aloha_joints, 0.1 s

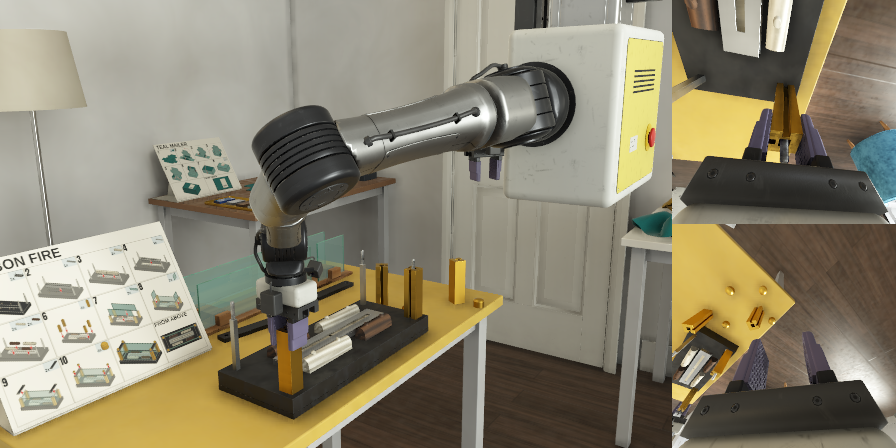R joints 77 82 -83 135 85 -87 -90, 340 -360 1110, 0 0 -100, -60 -80 0, 44. L joints 73 77 -109 119 68 -62 -43, 353 403 936, 0 0 -100, -100 1 0, 30. Torso joints 457. Base. Camera -320 1151 1369, 59 -78 -23, -80 -60 -3
[1.279, 1.350, -1.900, 2.078, 1.182, -1.082, -0.746, 0.32, 1.340, 1.435, -1.441, 2.364, 1.476, -1.523, -1.571, 0.47, 0.457, 0.000, 0.000, 0.000]

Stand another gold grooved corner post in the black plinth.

[1.280, 1.350, -1.899, 2.080, 1.182, -1.085, -0.746, 0.47, 1.340, 1.436, -1.440, 2.364, 1.476, -1.523, -1.572, 0.47, 0.457, 0.000, 0.000, 0.000]
